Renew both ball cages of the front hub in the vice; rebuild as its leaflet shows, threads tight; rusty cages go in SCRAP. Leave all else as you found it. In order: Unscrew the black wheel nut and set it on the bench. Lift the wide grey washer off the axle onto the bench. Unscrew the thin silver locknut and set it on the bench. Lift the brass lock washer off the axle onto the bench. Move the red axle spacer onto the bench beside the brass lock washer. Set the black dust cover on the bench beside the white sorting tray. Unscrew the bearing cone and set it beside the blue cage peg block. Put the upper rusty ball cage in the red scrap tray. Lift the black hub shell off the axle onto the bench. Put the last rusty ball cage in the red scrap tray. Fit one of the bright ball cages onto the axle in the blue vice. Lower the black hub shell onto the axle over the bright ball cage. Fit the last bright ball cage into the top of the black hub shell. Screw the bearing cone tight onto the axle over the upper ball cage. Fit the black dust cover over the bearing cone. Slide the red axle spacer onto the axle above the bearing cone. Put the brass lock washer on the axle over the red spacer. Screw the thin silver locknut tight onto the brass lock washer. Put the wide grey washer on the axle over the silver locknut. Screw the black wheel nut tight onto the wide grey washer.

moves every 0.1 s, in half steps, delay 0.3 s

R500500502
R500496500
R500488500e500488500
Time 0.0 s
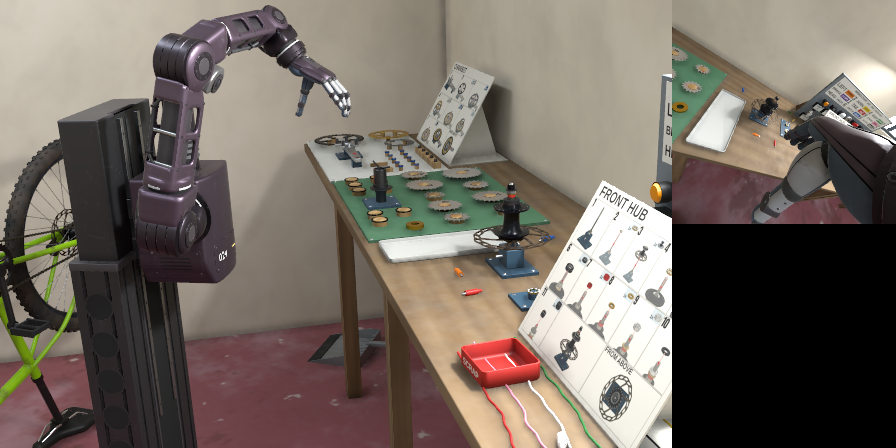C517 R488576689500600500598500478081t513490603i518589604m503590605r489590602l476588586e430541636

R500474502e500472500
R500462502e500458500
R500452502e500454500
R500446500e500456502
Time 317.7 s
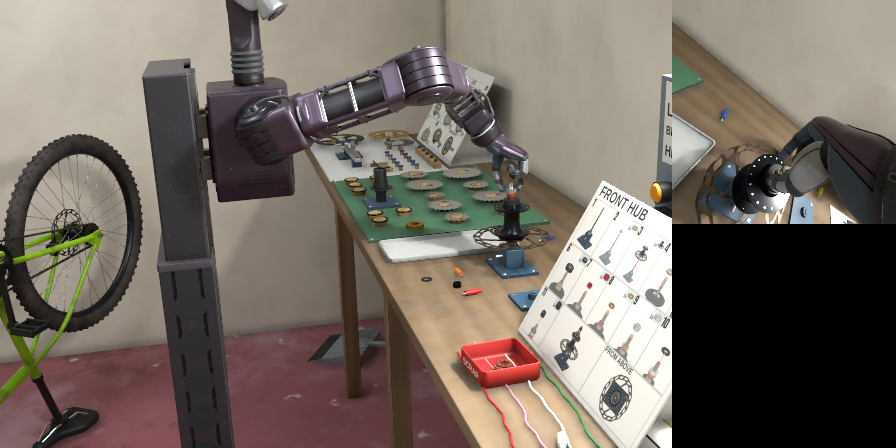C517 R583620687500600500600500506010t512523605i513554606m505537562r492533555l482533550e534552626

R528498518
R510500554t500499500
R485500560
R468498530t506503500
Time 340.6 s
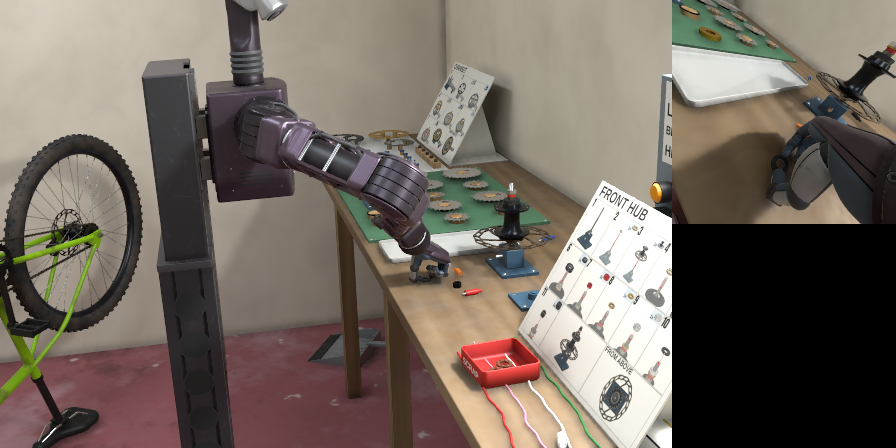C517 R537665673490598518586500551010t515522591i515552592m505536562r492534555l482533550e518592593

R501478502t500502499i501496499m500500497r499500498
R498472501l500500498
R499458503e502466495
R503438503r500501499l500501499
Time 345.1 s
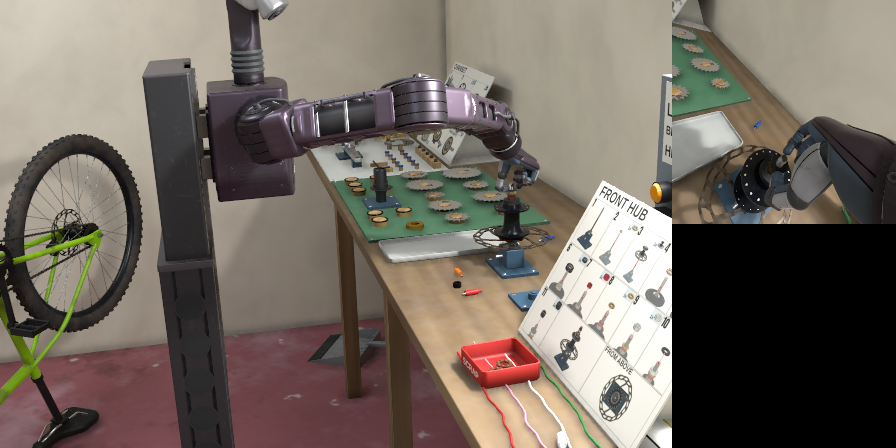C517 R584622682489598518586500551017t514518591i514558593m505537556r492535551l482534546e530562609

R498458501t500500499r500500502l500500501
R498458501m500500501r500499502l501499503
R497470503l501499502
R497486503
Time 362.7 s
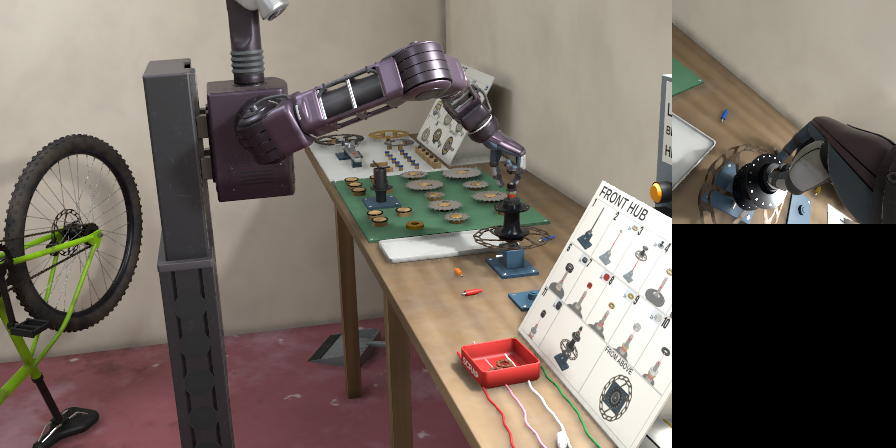C517 R582618686500600500600500506007t512525605i513553606m505536562r491534555l482533550e533550626

R526500531i500498499
R504500560
R477500555
R464498519e495486504
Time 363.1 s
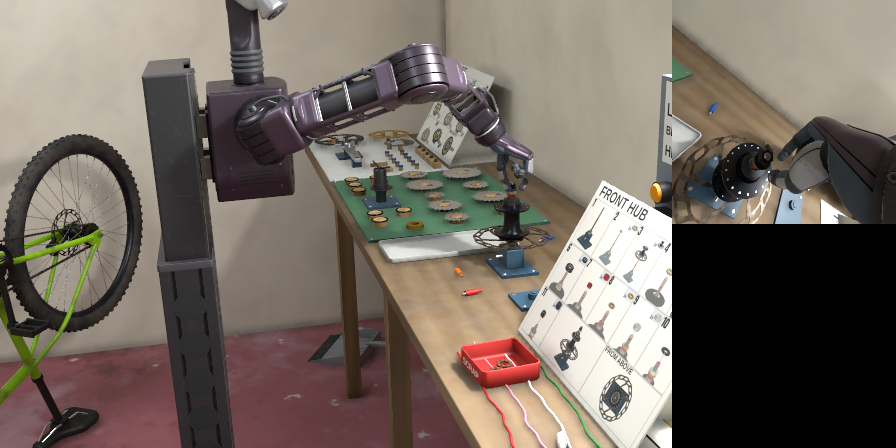C517 R585618679500600500600500506006t513526605i513553605m505536562r491534555l482533550e532550620

R470498475t504504499
R493498445
R519500445t500500499
R528500482t500499500i500493499
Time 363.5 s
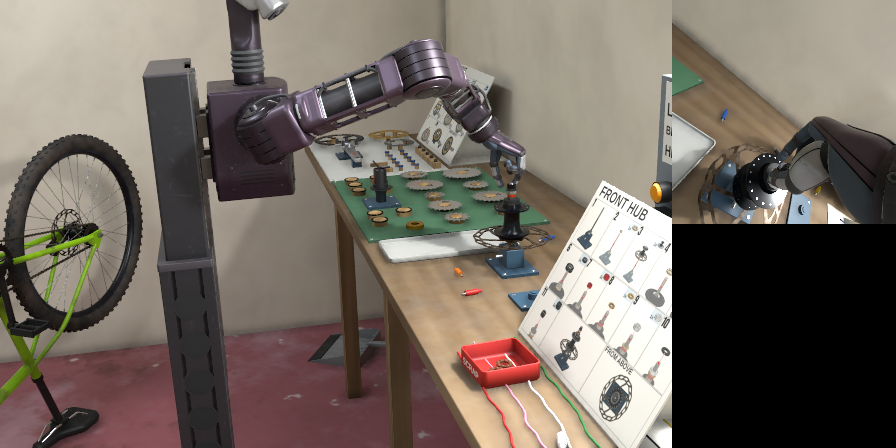C517 R581618686500600500600500506007t513525605i513553605m505536562r491534555l482533550e533549626

R526500531i500498500
R502500561
R477500555
R466498516t508505500e496488501
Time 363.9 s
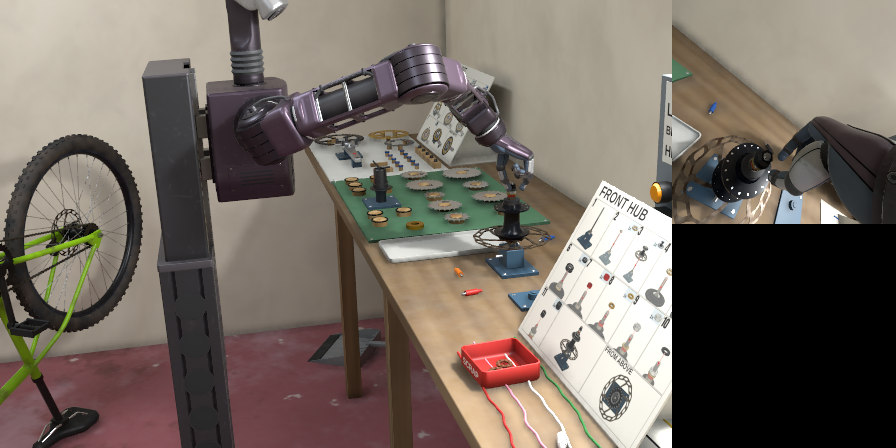C517 R585618679500600500600500506006t513526604i513553605m505536562r491534555l482533550e532550620

R471498472e486490467
R493498445e483496453
R517500447e492516458
R527500486i500493498e507528489
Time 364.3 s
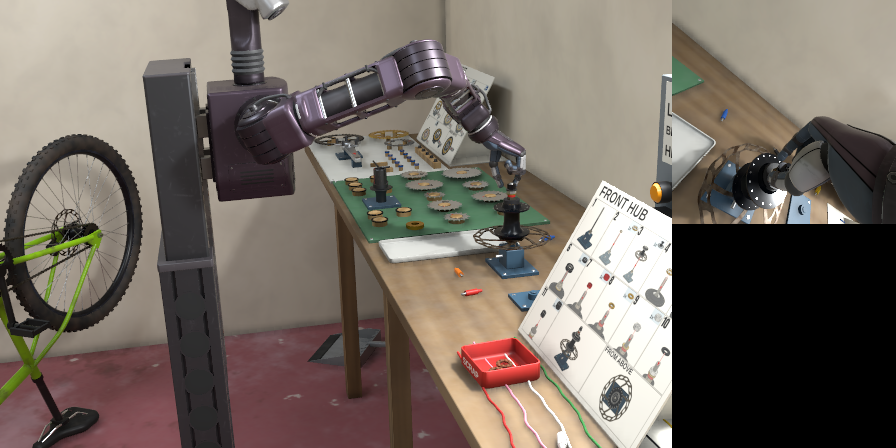C517 R581618685500600500600500506007t513525604i513553606m505536562r491534555l482533550e533549626

R526500531i500498499e518522528
R504500560e516504545
R477498555t501500500
R464498519t508505500
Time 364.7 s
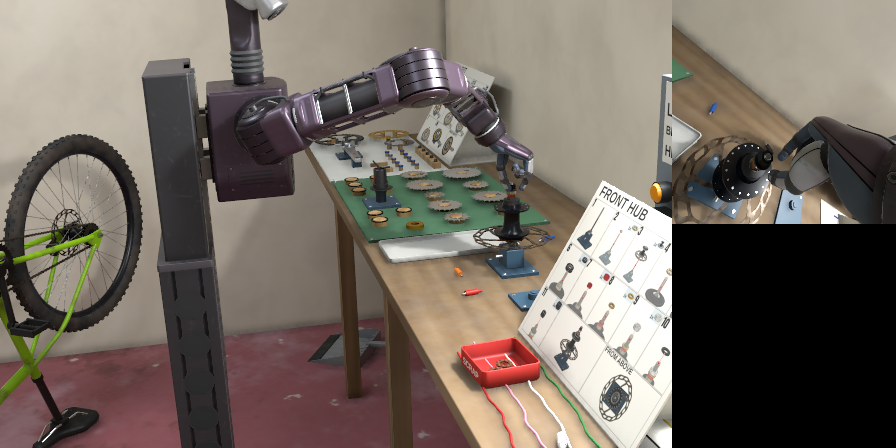C517 R585618679500600501600500506006t513526604i513553605m505536562r491534555l482533550e532551619

R471500472t504504500
R495500444t501501500
R517500447
R526500484
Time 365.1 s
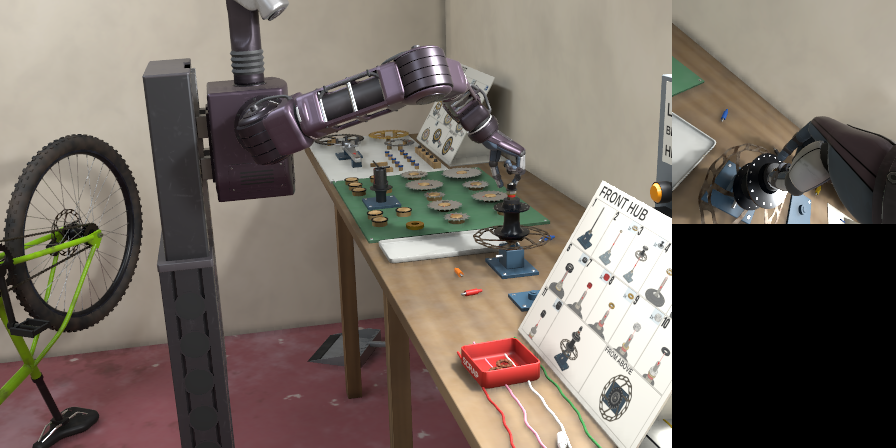C517 R581618686500600500600500506007t513525605i513553605m505536562r491534555l482533550e534551625

R524498532i500498500
R504500558e515494550
R479500554
R466498518t508505500
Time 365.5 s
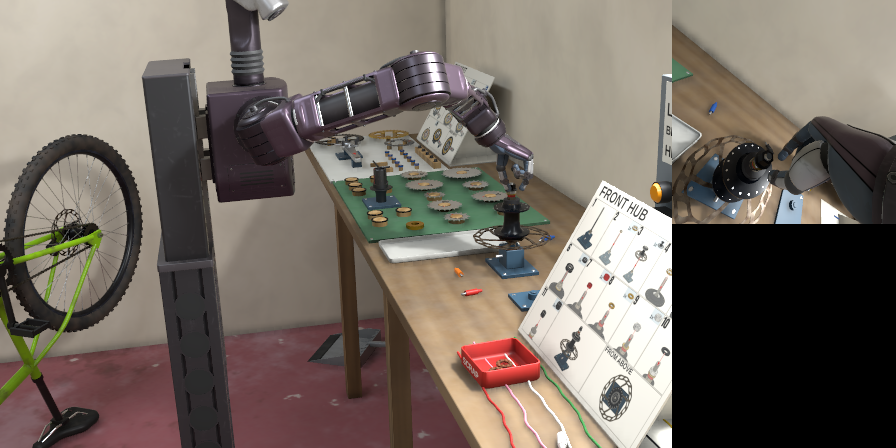C517 R585618679500600500600500506007t513525605i513553605m505536562r491534555l482533550e532553619

R471500472
R493500445t501501500
R517500447t499500500
R528500484
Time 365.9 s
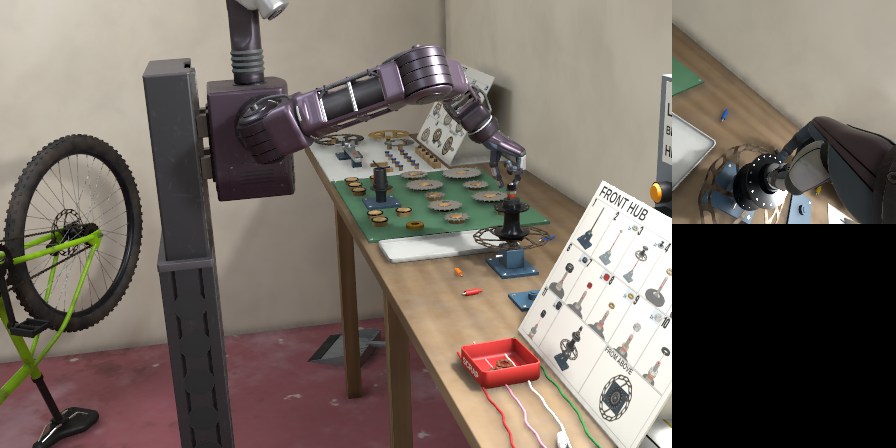C517 R581618686500600500600500506007t513525605i513553605m505536562r491534555l482533550e534551625

R524498532
R502500559e515496550
R477500555e507488538
R466498516t508505500
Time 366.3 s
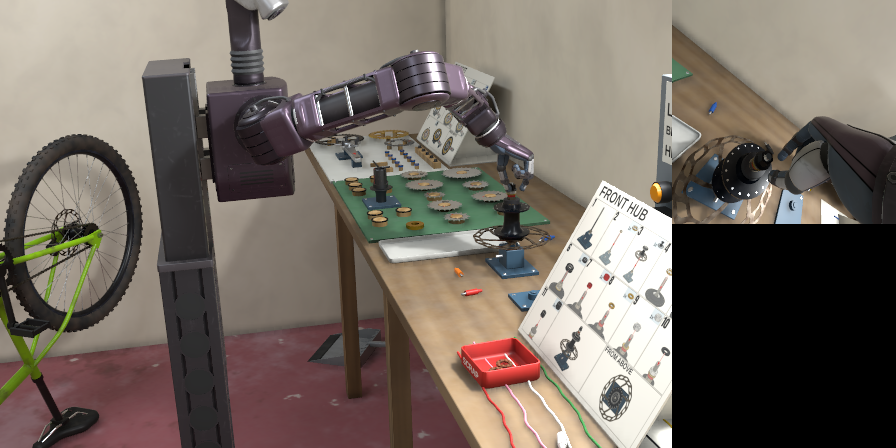C517 R585618679500600500600500506007t513526605i513553605m505536562r491534555l482533550e532553619

R471500472t505504499
R495498444t502501500
R515500442t501500500
R514500461t499499500i499493498
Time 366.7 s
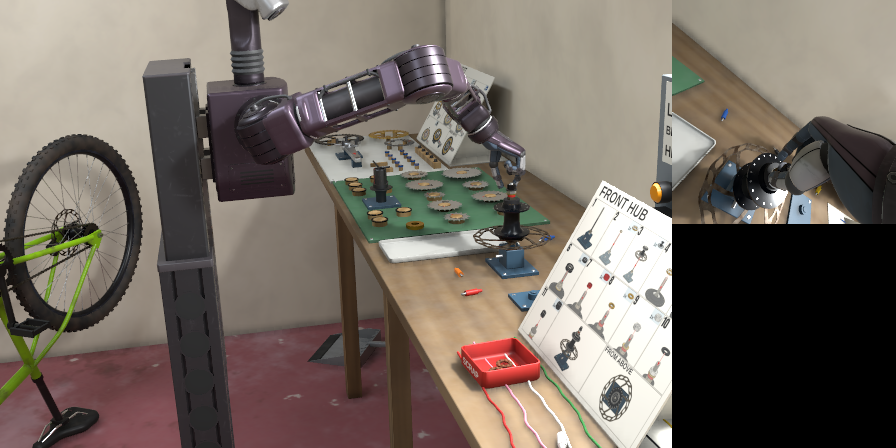C517 R581618686500600500600500506007t512525605i513553605m505536562r491534555l482533550e534551625

Rt499500500i500498500
hold
hold
hold
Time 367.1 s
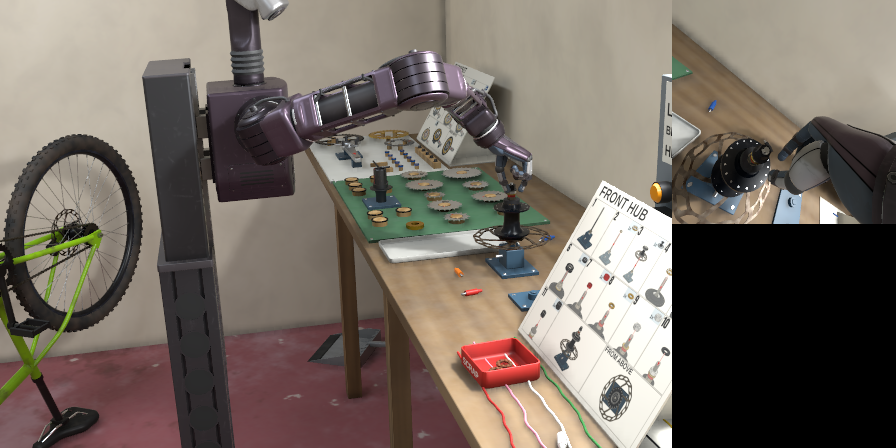C517 R583618676500600500600500506006t513526604i513553605m505536562r491534555l482533550e531552617

Rt500496500i500504500
hold
hold
hold
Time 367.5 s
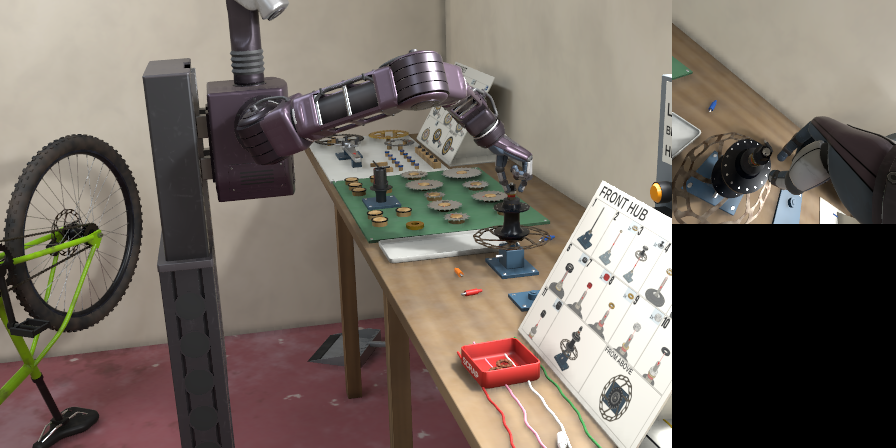C517 R583618676500600500600500506006t513526605i513553606m505536562r491534555l482533550e531552617

hold
hold
R498498513500476500500
R497498535500436500500e499506490
R497498539500410500500e497510484
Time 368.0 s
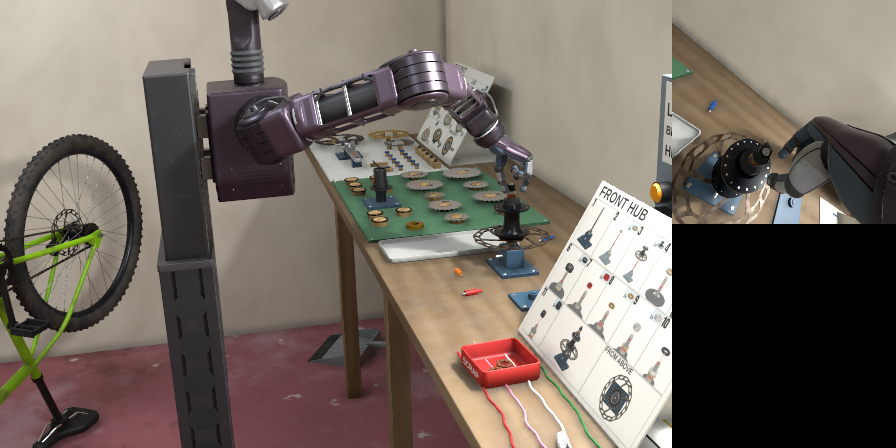C517 R583618676500600500600500506012t512522604i513557606m505536562r491534555l482533550e531552617

R496496525500406500500
R498498507502410499500
R499498503502414499500e503560471
R499500503502414499500e510588481
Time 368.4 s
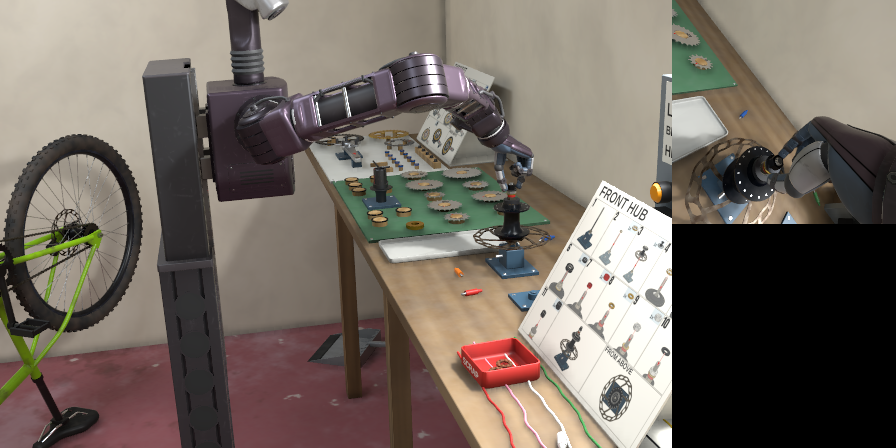C517 R583618682500600499587501549012t512522604i513557606m505536562r491534555l482533550e531553615

R498502501500408500500
R498502501500402500500
R497498503502416499500t500506500i500494500
R497498503502454499500
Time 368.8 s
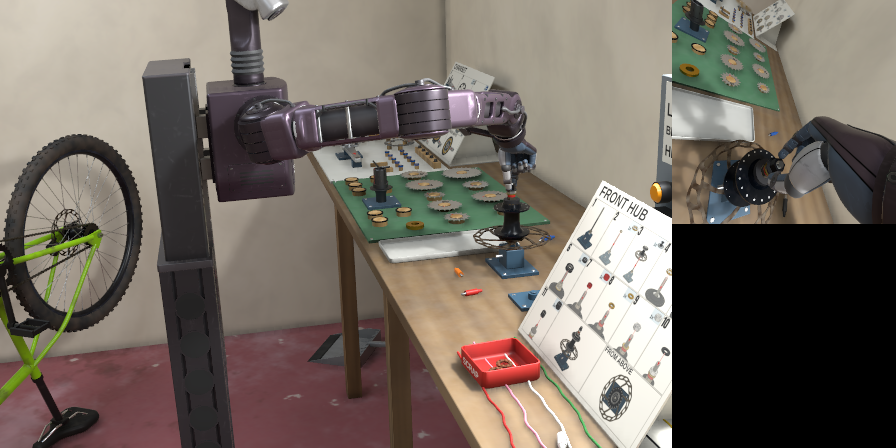C517 R583618682500600500543500590012t512522604i513557606m505536562r491534555l482533550e532565611

Ri500494500
Rt500505500i500493500
Rt500501500i500496499
Rt502512496i503485494m500500499r500500499l501500499
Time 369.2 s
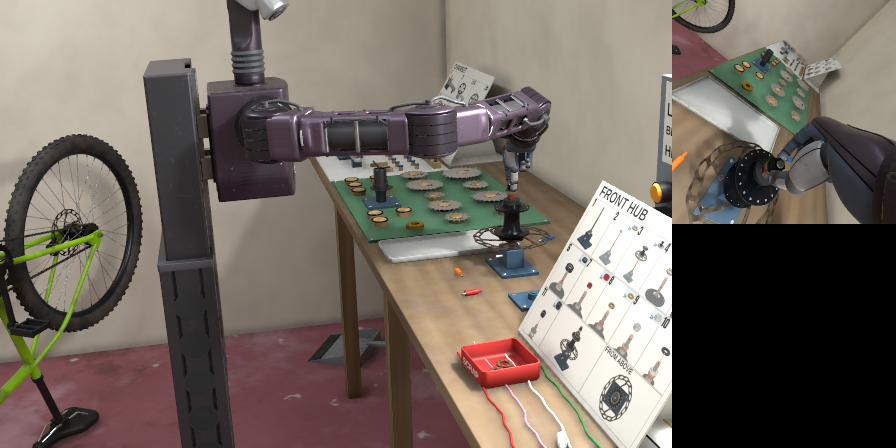C517 R583618682500600501497499600006t512526605i513553606m505536562r491534555l482533550e536574617

Rt503523490i505474487m500500497r500500497l501500498
R498500501t504531484i506469482
R498500501499522498500t504530485m500500497l501500498
R500500500497558499500i506469483m500500497r500500498l501500498
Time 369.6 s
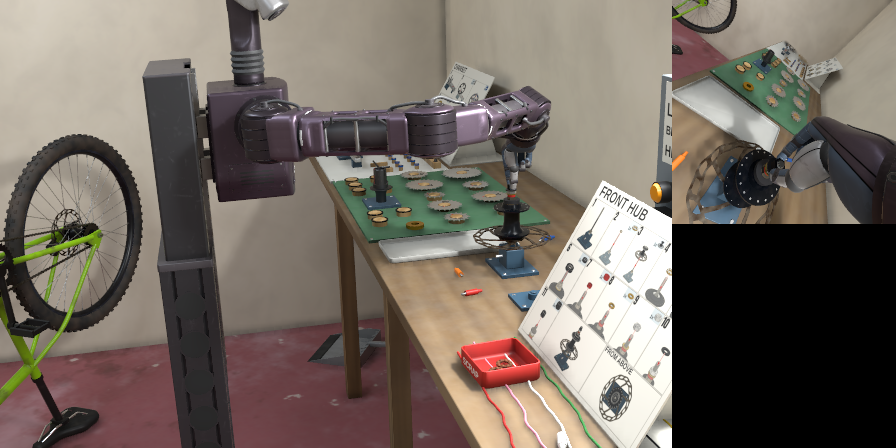C517 R583618683500600500498500600003t513528605i513551606m505537562r491534555l482533550e536574617

R501500497498586501500r500500498e477456459
R501500497500596500500m500500497r500500498l500500498
R503500497502590499500
R502500495502580499500t509530485m500500498r500500498l500500498
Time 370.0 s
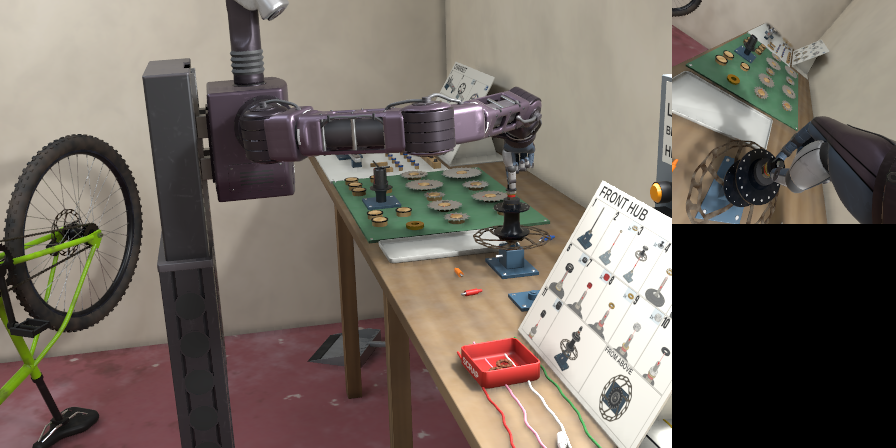C517 R583618683500600499523501597002t511529604i514550605m505537558r492534552l483533547e534572614

R502500495499574498500t511530485m500500498r500500498
R502500493497572499500
R501500491497572499500t515529485m500501498r500501498l500501499
R500500489500572500500
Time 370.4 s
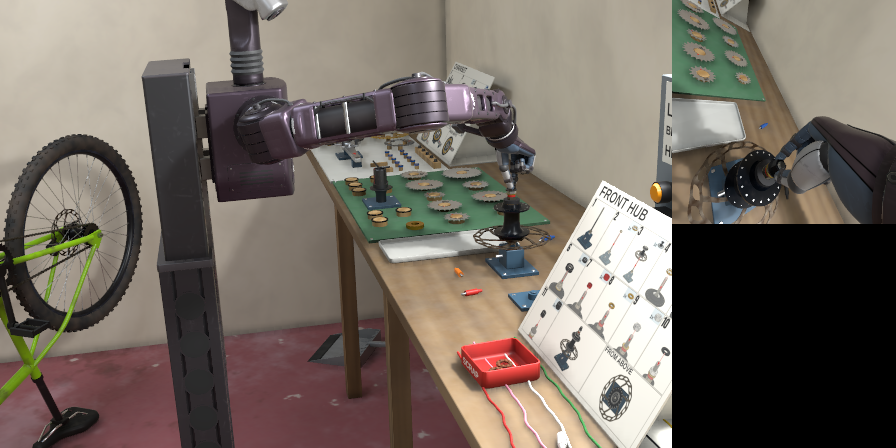C517 R583618683500600501574500567000t505530603i515549606m505537555r492534550l482533545e531562611

R500498489500560500500t518529485l500501499e509484531
R499498490497534499500e505488520
R499498490
Rt520530484r500501499l500501499
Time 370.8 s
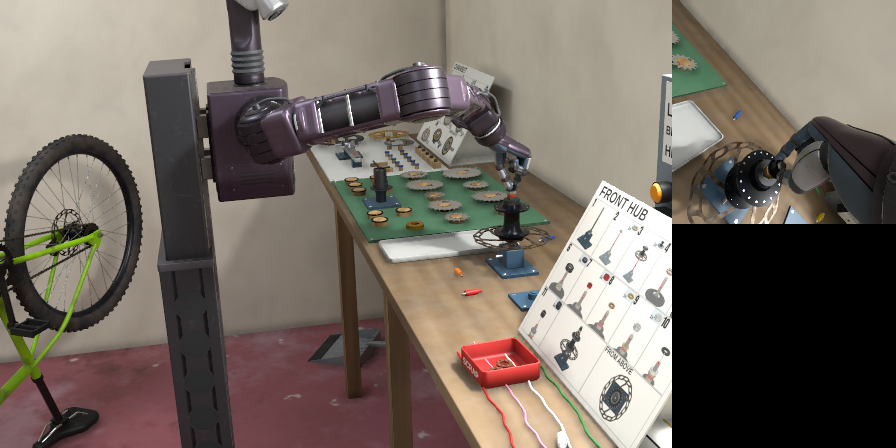C517 R583618683500600501597500525000t504531603i515549605m505538553r492534548l482534544e532558615

hold
R499498490498504501500
R499500490498512501500t520530483i505471483r500501500
R497500491498520501500
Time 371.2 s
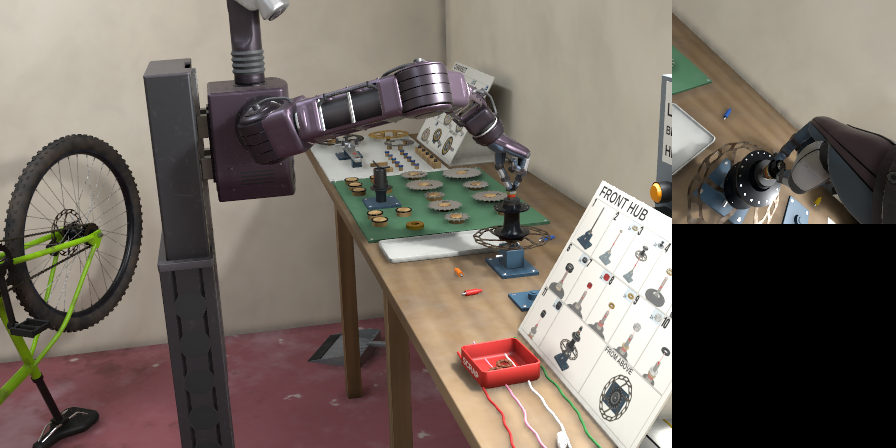C517 R583618683501600501599499517000t504530603i515548605m505538553r492535547l482535543e533557618

R497500491498516501500t521531483
R494498502t517530483i506474485
Rt502524487i505476485
R499496522500500500500t498524487i504481488
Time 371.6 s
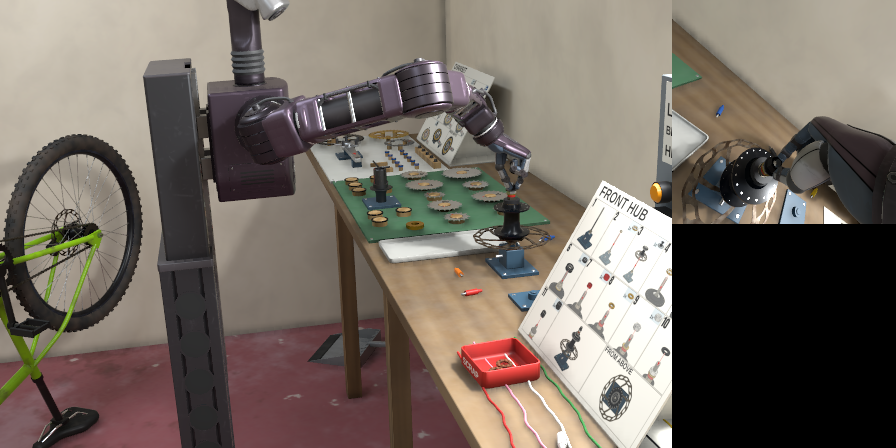C517 R584618680501600500600500508000t512532603i514547605m505538553r492536547l482535543e533556618

hold
Rt498522489i503485491
Rt497509495i501498498m500500502r500499502l500500501
Rt495493501i498514504m500499506r500498506l501498505
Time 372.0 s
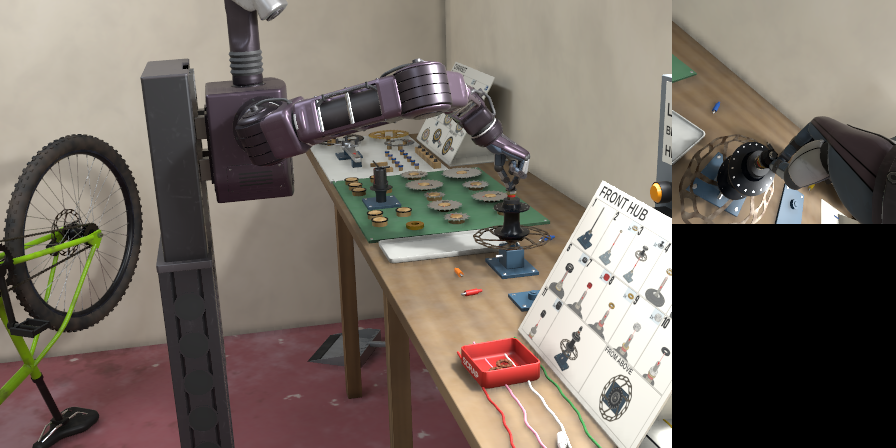C517 R583618679500600499600500507000t518535602i515537601m505538553r492536547l482535543e533556618

Rt494486501i497522504m500499508r500498507l501497505
Ri497525505m500499507l501498505
Ri497528505r500500503l500500503
Ri496530505m500500502
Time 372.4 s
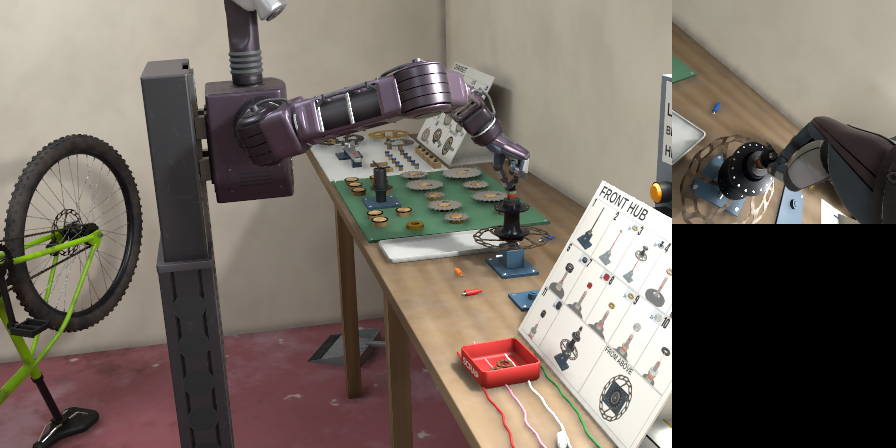C517 R583618679500600499600500507000t518530603i515538601m505537557r492534551l482534545e533556619

Ri497532505l500500501
Ri497535504
Ri496537503
Ri498520500
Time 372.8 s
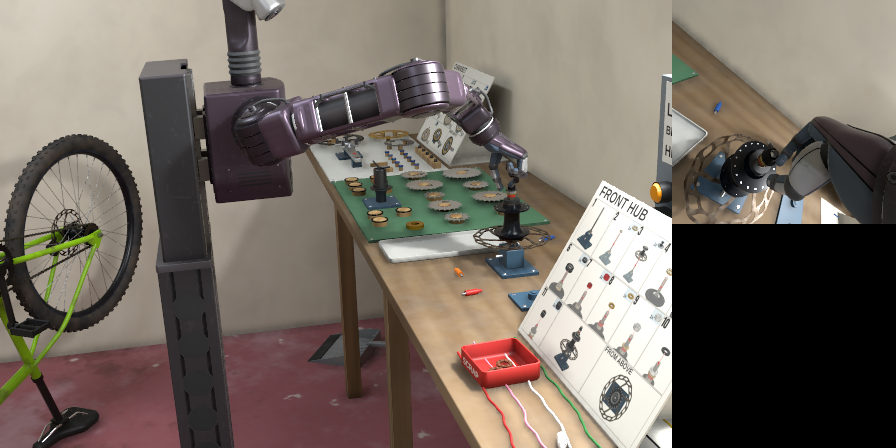C517 R581618679500600499600500507007t512520604i515543601m505536562r492534555l482533549e533556619

Ri500491501
Ri501482501
Ri501483500
Ri501491499
